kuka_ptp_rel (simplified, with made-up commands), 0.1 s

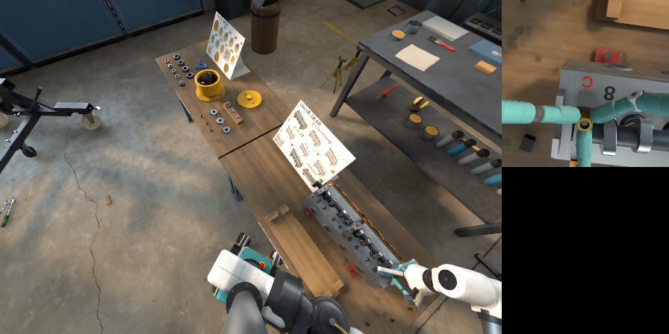R joints 78 111 -69 121 -82 93 154, 282 -475 168, 0 0 -100, 80 60 0, 12, tips 0 -12 167, 10 6 167, -12 6 168. Torso joints 312. Base. Camera 86 17 1016, 39 21 -89, 46 -89 -1

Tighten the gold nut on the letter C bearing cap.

PTP_REL {A1 0.40, A2 -0.18, A3 -0.22, A4 -0.13, A5 -0.05, A6 0.33, A7 -12.30}
GRIP(17.9)
SET_thumb({thumb_x 0.0, thumb_y -1.3, thumb_z -0.2})
SET_index({index_x 1.1, index_y 0.7, index_z 0.3})
SET_middle({middle_x -1.4, middle_y 0.8, middle_z -0.2})
